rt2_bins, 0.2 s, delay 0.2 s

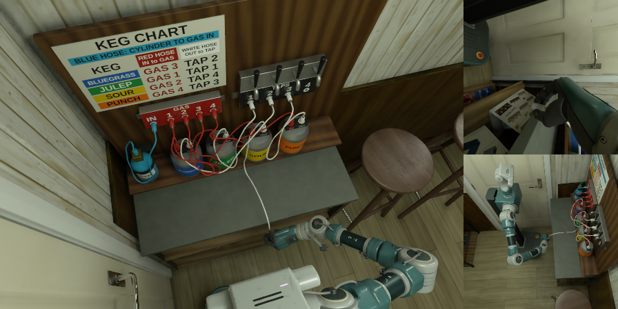R 342 -120 770, 48 46 -74, -63 77 7, 10, tips 15 34 124, 24 58 126, 7 59 125, -10 41 57, -22 41 51. Base. Camera 112 59 2057, 42 -4 -91, -10 -100 0

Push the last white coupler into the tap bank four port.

0 131 118 159 124 105 143 255 128 128 128 128 128 128 128 128 128 128 128 128 128 128 128 128 128 128
